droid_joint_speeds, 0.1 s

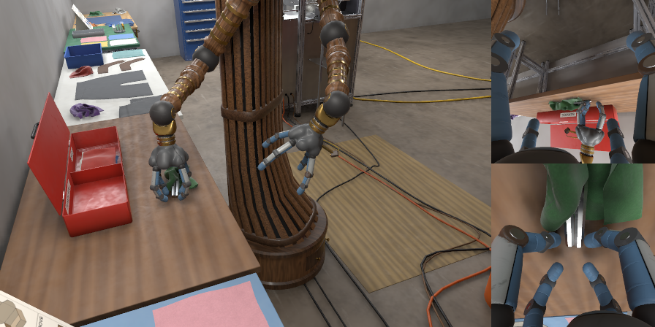R joints 3 -39 72 98 41 -74 -66, -70 -718 876, 12 -17 -98, 98 -15 15, 56, tips 0 -39 177, 36 0 177, 0 37 177, -38 0 177. L joints -54 48 -37 35 63 -77 -139, 244 -494 943, -53 -20 -82, 79 -46 -40, 195, tips 0 109 179, 110 0 179, 0 -110 179, -110 0 179. Torso joints 601. Base. Camera 654 -1505 1599, -42 75 -51, 88 47 -3

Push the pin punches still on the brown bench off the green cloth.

[0.03, 0.00, -0.02, 0.00, 0.00, 0.01, -0.01, 0.71, 0.000, -0.016, 0.010, 0.000, 0.000, 0.000, 0.000, 0.000, 0.000, 0.000, 0.000, 0.000, 0.00, 0.00, 0.00, 0.00, 0.00, 0.00, 0.00, 0.00, 0.000, 0.000, 0.000, 0.000, 0.000, 0.000, 0.000, 0.000, 0.000, 0.000, 0.000, 0.000, 0.000, 0.000, 0.000, 0.00]
